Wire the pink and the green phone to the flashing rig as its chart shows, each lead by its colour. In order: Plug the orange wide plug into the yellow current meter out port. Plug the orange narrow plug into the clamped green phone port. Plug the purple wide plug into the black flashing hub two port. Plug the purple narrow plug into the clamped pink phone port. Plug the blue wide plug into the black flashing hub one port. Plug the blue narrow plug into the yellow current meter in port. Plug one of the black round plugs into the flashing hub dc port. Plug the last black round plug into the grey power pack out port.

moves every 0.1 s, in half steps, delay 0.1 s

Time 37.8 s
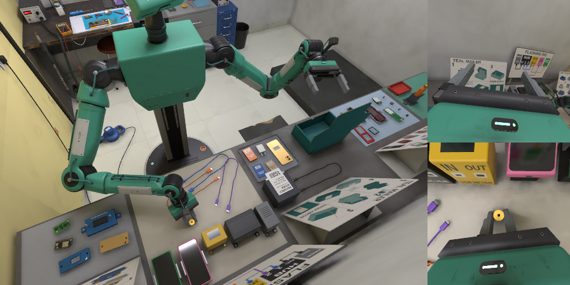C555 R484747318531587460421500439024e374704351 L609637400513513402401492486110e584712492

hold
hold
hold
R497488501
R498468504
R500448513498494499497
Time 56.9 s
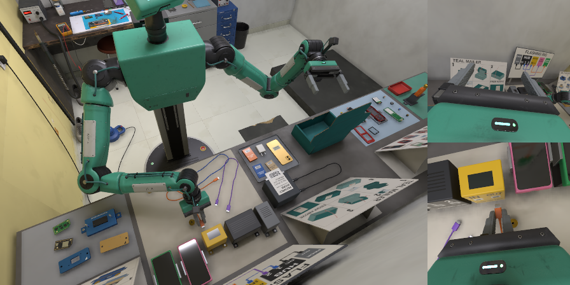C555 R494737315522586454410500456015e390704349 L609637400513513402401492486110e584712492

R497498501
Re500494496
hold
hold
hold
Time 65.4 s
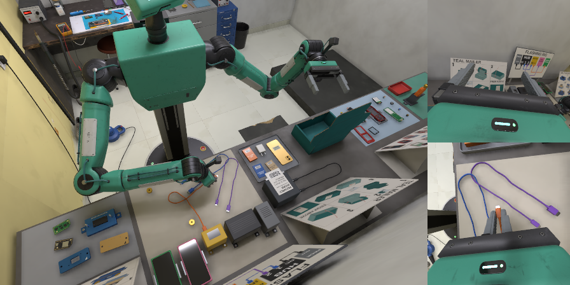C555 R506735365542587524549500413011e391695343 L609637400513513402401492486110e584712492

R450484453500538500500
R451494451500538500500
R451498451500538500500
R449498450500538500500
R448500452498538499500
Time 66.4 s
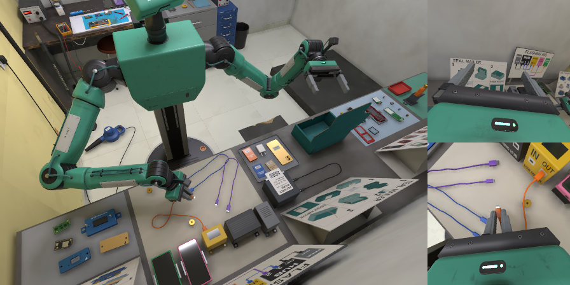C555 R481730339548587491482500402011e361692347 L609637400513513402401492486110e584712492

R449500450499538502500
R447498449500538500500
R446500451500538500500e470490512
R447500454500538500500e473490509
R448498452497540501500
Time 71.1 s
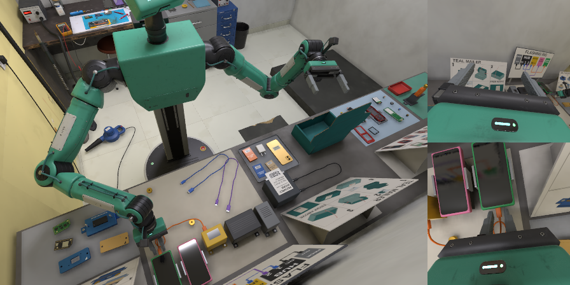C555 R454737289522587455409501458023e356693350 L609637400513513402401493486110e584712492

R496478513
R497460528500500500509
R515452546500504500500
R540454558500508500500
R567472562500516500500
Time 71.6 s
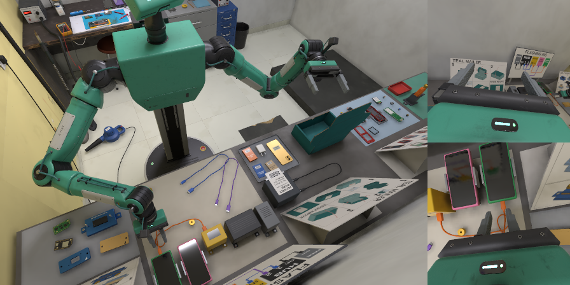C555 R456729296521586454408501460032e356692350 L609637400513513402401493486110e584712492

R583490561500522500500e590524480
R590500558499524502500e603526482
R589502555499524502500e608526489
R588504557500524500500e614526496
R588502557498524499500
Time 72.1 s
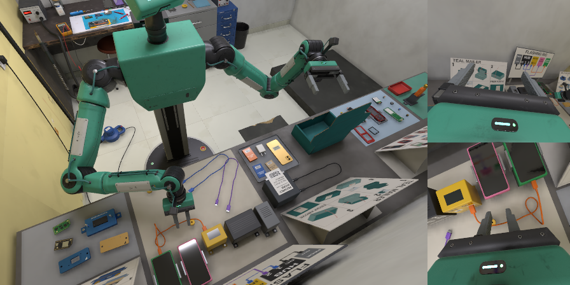C555 R479728312511586451402500479032e379698346 L609637400513513402401492486110e584712492

R587502554498524499500
R589504555500524500500
R588504557499524502500e619510521
R588504557499524502500e617504525
R587504554498524499500e615502533
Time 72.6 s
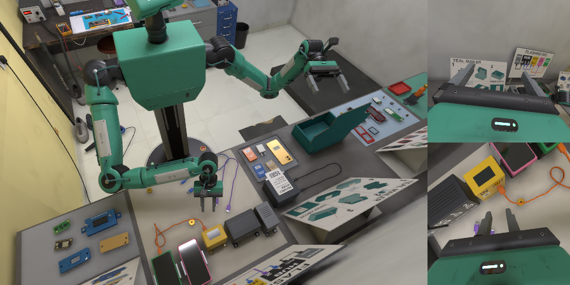C555 R503729327499586449400500502032e410703349 L609637400513513402401492486110e584712492

R584510551498524499500e609502541
R573524543500520500500e591502541
R559538529500514500500e568504538
R534546508e536506527
R512542495499502497500
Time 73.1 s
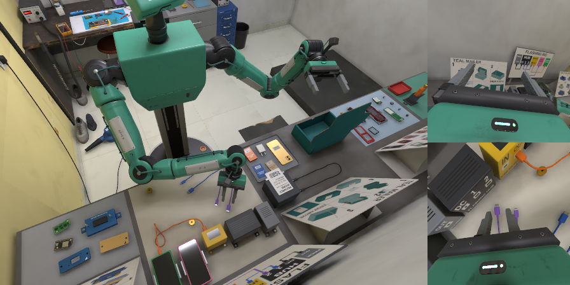C555 R523736338489586450402499520032e435704359 L609637400513513402401492486110e584712492

R497526492
R496508498
hold
hold
R497498501
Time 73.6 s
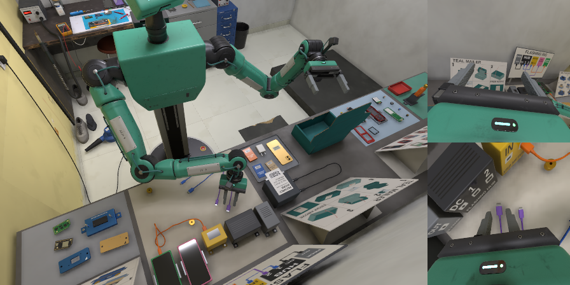C555 R523741336490586450402500520032e436705361 L609637400513513402401492486110e584712492

hold
hold
hold
R496518494500506500496
R495536488499512502500
R494536490
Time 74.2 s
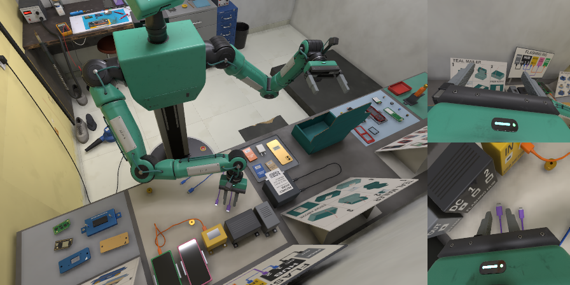C555 R523742336489586450402500522031e436705362 L609637400513513402401492486110e584712492

R497526496
hold
R497506501
hold
hold
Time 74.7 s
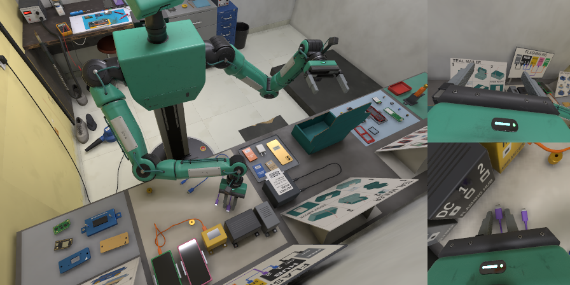C555 R523747334487585449403500525028e437707364 L609637400513513402401493486110e584712492

R497502501
R497500501502500501472
hold
hold
hold
R496496500
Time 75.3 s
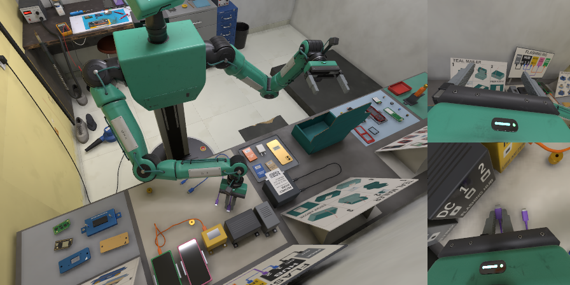C555 R523747334487586450403500525015e437707364 L609637400513513402401492486110e584712492

R496478500500498500500
R497456501500492500500
R497452501500480500500e486482475
R497460501500470500500e477482471
R495466497500466500500
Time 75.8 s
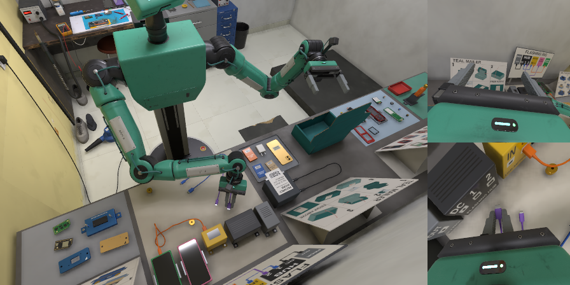C555 R523740334492585449401499515015e436705361 L609637400513513402401492486110e584712492

R495466497501464498500
R488470496501464498500
R482478496500464500500
R477494493500464500500
R475508492500464500500
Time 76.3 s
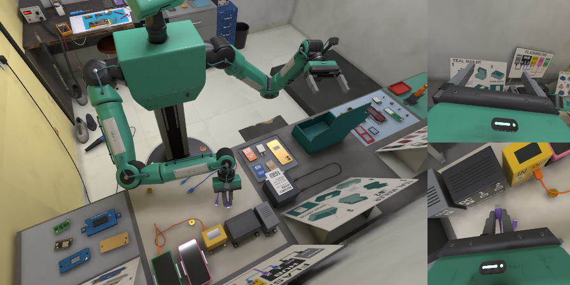C555 R520733333509586449402500482015e425702353 L609637400513513402401492486110e584712492

R475516488500464500500e444494479
R480516481500466500500
R489512472501478498500
R500508469
R504502478500498500500
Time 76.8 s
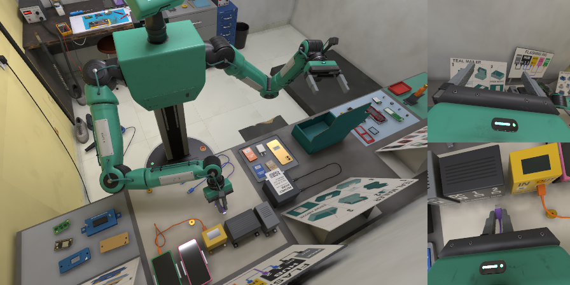C555 R516737328523586453410500457015e412701348 L609637400513513402401493486110e584712492

R504498488
hold
R498498499
hold
hold
hold
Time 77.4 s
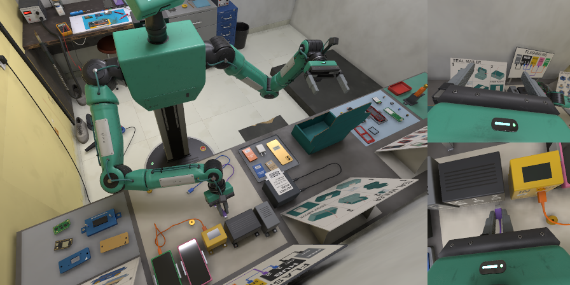C555 R517737325522586453410500456015e412700348 L609637400513513402401492486110e584712492

R502498496498502499500
R504498488496504498500
R504498488496504498500
R502498492
R501498494
R501498494
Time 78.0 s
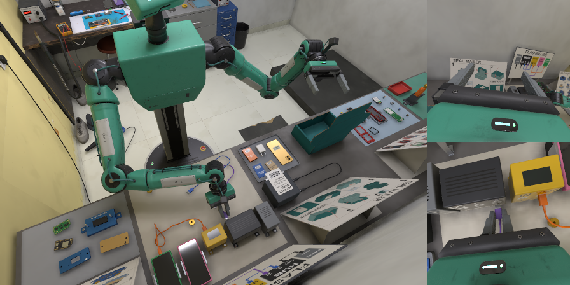C555 R519737323522585451409500458015e414700348 L609637400513513402401492486110e584712492

R501498494
R502496492
R503496490
R503498486
R504498484
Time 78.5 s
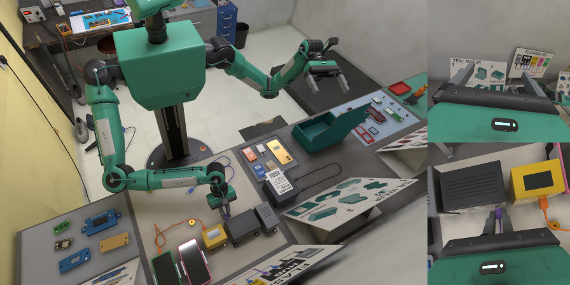C555 R519737321522585452409500458015e415700348 L609637400513513402401493486110e584712492

R504498482
hold
hold
R500498496
R498498499
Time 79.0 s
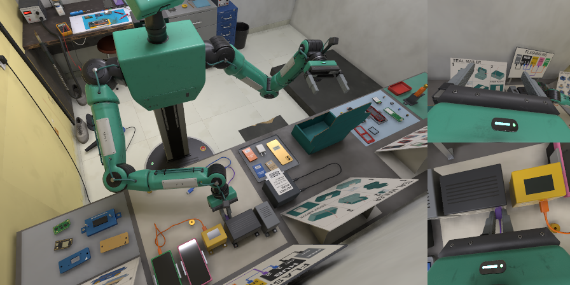C555 R520737320522585452409500458015e415699348 L609637400513513402401492486110e584712492

R496498503
R496498504
hold
hold
R496498503500500500512
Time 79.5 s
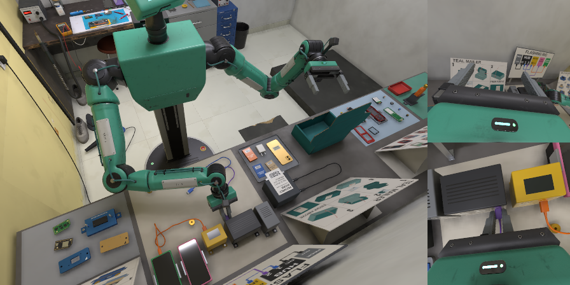C555 R520737320522584451409500458015e415700348 L609637400513513402401492486110e584712492

R496494503
R492480512e498490495
R486466524500502500491e496488491
R476456544502508501500
R465458561503514499500
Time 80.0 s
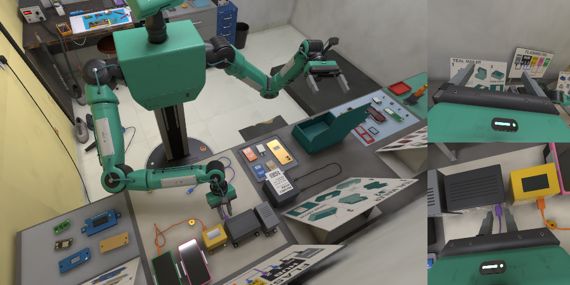C555 R519734322522584451409500459025e414698347 L609637400513513402401492486110e584712492

R456478574504518500500
R453502577504522502500
R458528562504524502500e496530521
R470548539504520502500
R484554514502514501500
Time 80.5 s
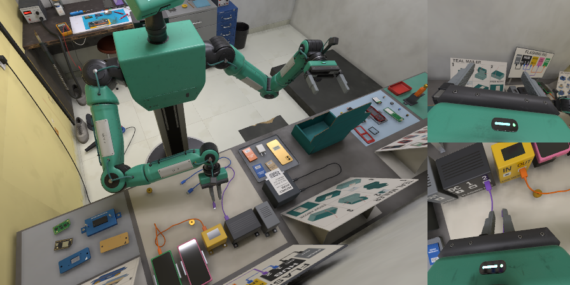C555 R508731339514586451403501474018e411704350 L609637400513513402401492486110e584712492

R494546499
R498524495500502500500
R496508498
hold
hold
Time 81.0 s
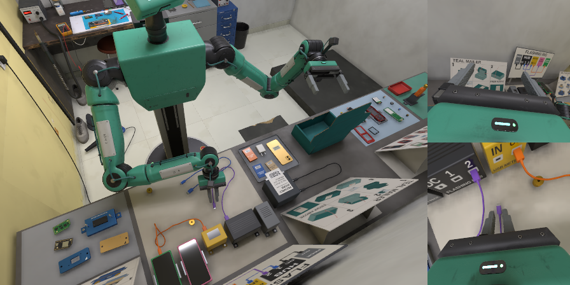C555 R506741340510586450402500481018e410708353 L609637400513513402401492486110e584712492

hold
R498516495500506500503
R497534487500510500500
R498536490
R498526495
R497514501
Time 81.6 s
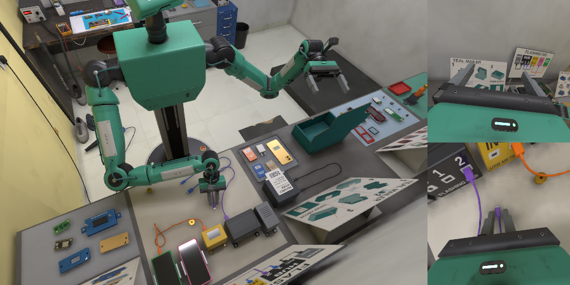C555 R507746338507586450401500485021e411710355 L609637400513513402401492486110e584712492

hold
hold
hold
R500500500
R503498499
hold
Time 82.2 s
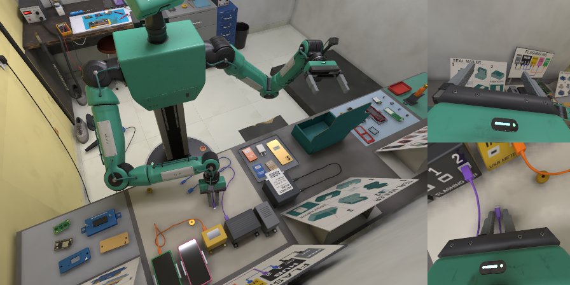C555 R507747338508586450401500485021e410710355 L609637400513513402401492486110e584712492

hold
R497500501
R497500501500500500479
hold
hold
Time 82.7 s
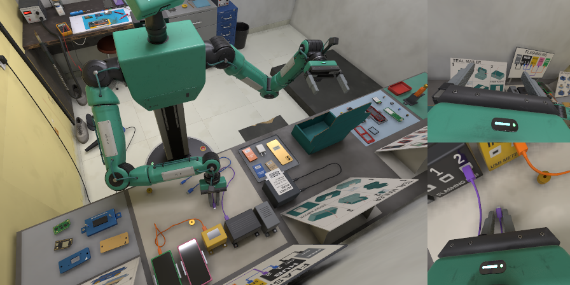C555 R507747338508586450401500485012e411710355 L609637400513513402401492486110e584712492

hold
R496496500
R494476499e501488489
R493452496e502478483
R484430492500498500500e494472477
R474418485500496500500
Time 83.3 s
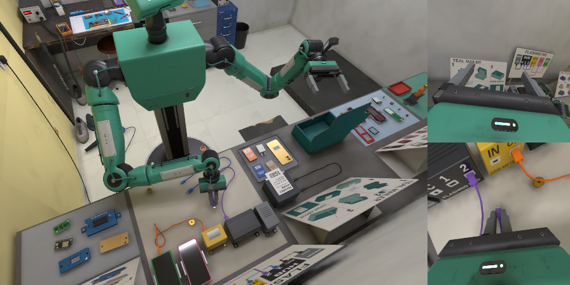C555 R506741337508586450401500485011e411708353 L609637400513513402401492486110e584712492

R464412478500492500500
R457414474500490500500
R450418471500490500500
R444422468500490500500e452460472
R438432463500490500500e440460472
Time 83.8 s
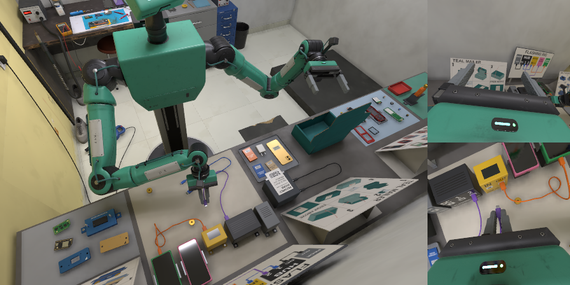C555 R496719330512586451403500477011e403700346 L609637400513513402401492486110e584712492

R429448458500490500500e427466481
R419472456500490500500
R413492455500490500500
R416518458500490500500
R425538463500488500500
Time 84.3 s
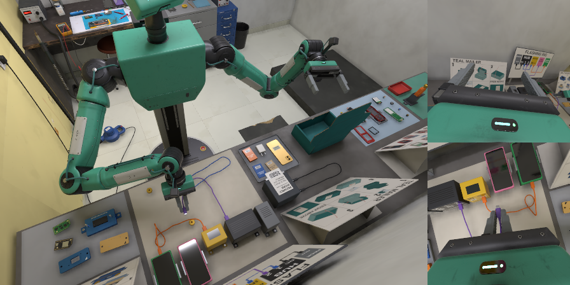C555 R476710318517586452405500468011e381692342 L609637400513513402401492486110e584712492

R447562476500488500500
R474582489500490500500e456520525
R503590499500492500500e486526520
R521582499500492500500
R528560485500494500500
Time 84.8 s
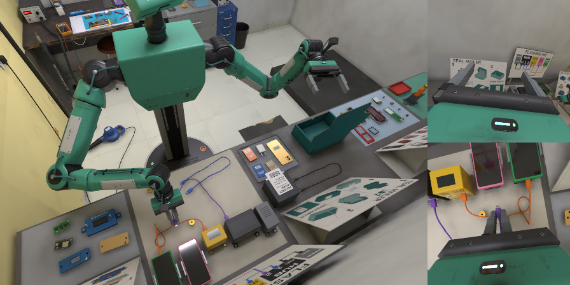C555 R469730314521587455409500459011e366696348 L609637400513513402401492486110e584712492

R525536468
R520514463498498499500
R516504468
R509498478
R504498488
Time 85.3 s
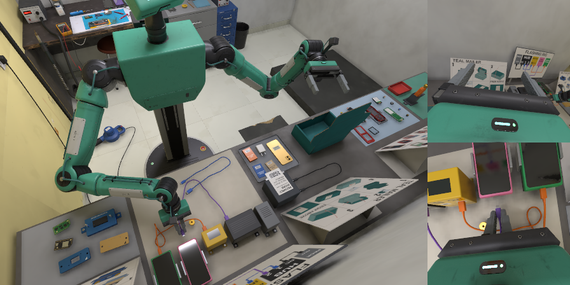C555 R475737306522586455410500456011e372699348 L609637400513513402401492486110e584712492

R500498496
hold
hold
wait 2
R500496496499502497500
R502496487497504496500
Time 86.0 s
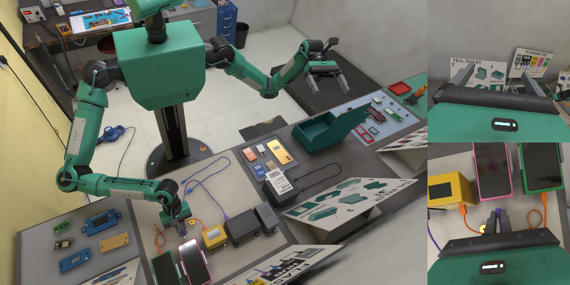C555 R476737305522586454410500457011e373699348 L609637400513513402401492486110e584712492

R504498488
R502498492
R503498495
R503498495501500498500
R501498494
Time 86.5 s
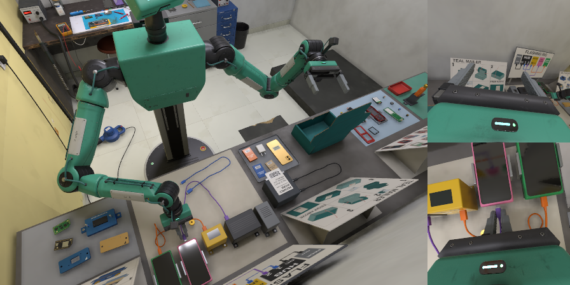C555 R477737302522586453409501458011e374699348 L609637400513513402401492486110e584712492

R502498492
R503498490
R504498488
R505498485
R504498484
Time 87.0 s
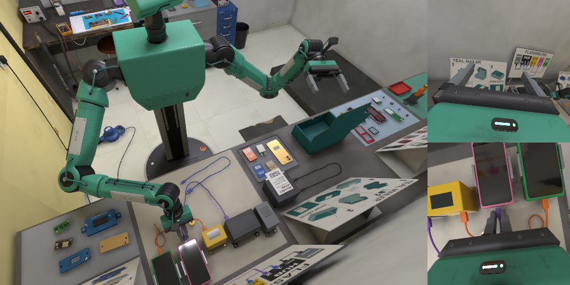C555 R477737301522586455409501458011e375699348 L609637400513513402401493486110e584712492

R504498484
hold
R499498493
R497498496
R497498501
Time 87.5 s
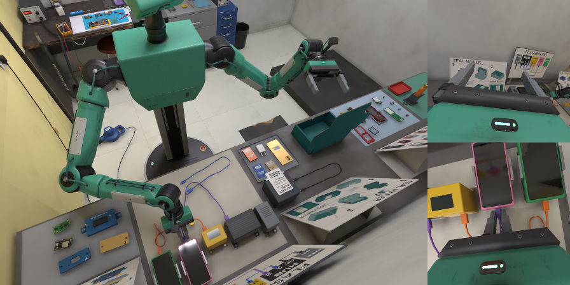C555 R478737300522586455409501458011e376699347 L609637400513513402401492486110e584712492

R496496503
hold
hold
R497496501498500499512
R496494503
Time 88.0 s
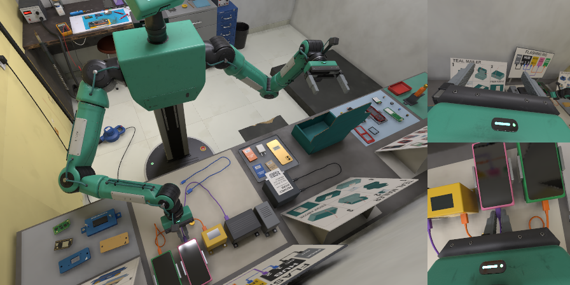C555 R478737300523586454409501458011e375699347 L609637400513513402401492486110e584712492

R493480514e494490495
R488464528500502500509
R490456547500512500500
R494462562502524501500
R498474564502534501500
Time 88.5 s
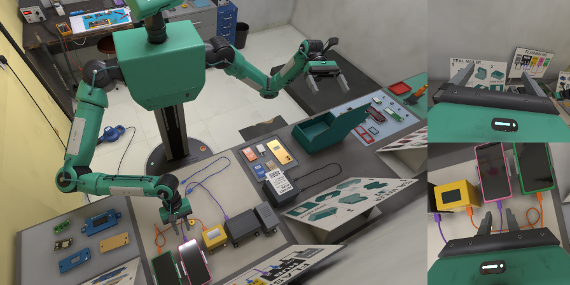C555 R476730307520585452407501464032e374698347 L609637400513513402401493486110e584712492

R500486558502538501500
R505494554504538502500
R505496554504538502500
R506500555502540501500e556522508
R506502555502540501500
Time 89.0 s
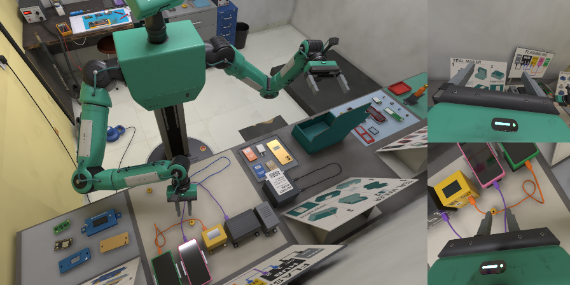C555 R477727322502587450400501497032e384703349 L609637400513513402401492486110e584712492

R506502555502538501500e553512506
R508502555502538501500e543462472
R506502555502538501500e539412444
R503502553502540501500e543398441
R502504555503540499500e548412457
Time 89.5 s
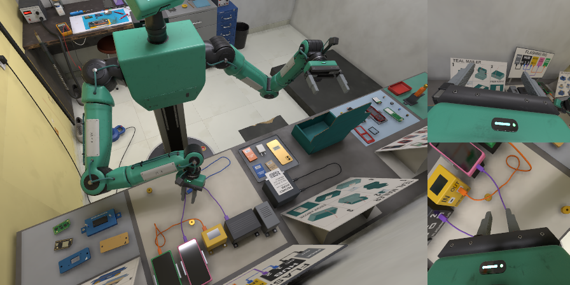C555 R479728337485587453405501532032e397698345 L609637400513513402401492486110e584712492

R504506555504540500500e550432471
R504508555504540500500e551448483
R505512554503538499500e546466492
R501522552503538499500e539488502
R496534545503536499500e527510509
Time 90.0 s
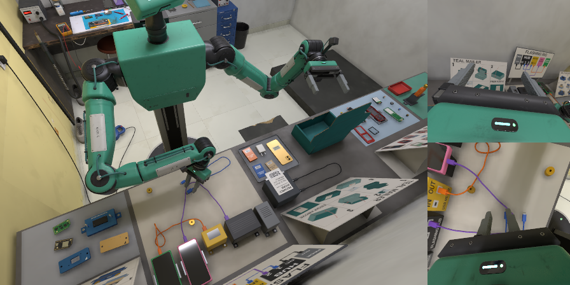C555 R481731351470588463423500564032e410681338 L609637400513513402401492486110e584712492

R491544527503524499500e512504504
R488544510501512498500e502492496
R489526499501506498500e499492497
R494508499e498498499
R497500501500500500500
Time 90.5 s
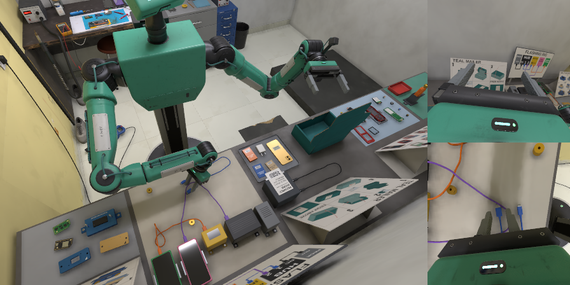C555 R479740355465589470435500576032e413681338 L609637400513513402401493486110e584712492

hold
hold
hold
R497518496500500500492
R499536493
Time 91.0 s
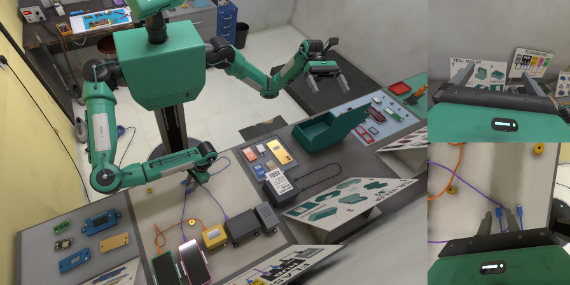C555 R479741355465588469434500575032e413681338 L609637400513513402401492486110e584712492

R498538495
R498528499
R497514501
hold
hold
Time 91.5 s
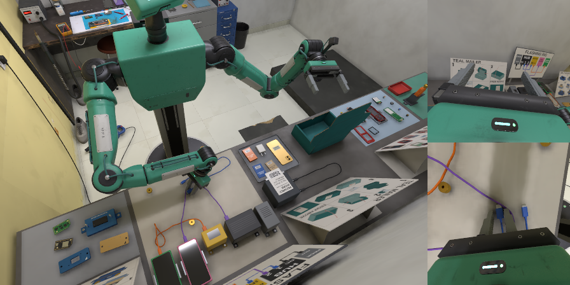C555 R479748354464588469435500576024e413684339 L609637400513513402401493486110e584712492

hold
R496500503
R494498504
hold
hold
R496500503
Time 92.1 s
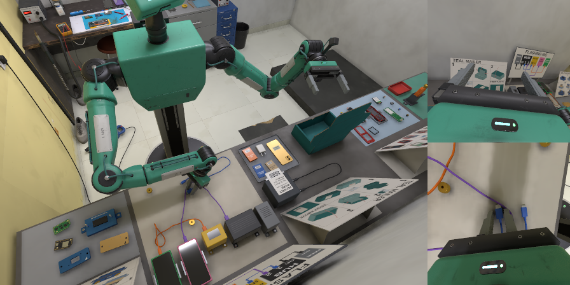C555 R479748354465588469434500575024e412684339 L609637400513513402401492486110e584712492

R496500503500500500476
hold
hold
hold
R499496502
R507480508
